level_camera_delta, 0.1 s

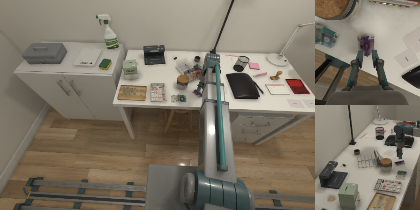R 300 714 635, 0 100 0, 82 0 58, 25. Camera 776, 0 82 57, 100 0 0

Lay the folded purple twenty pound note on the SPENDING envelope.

R497539498501502500506
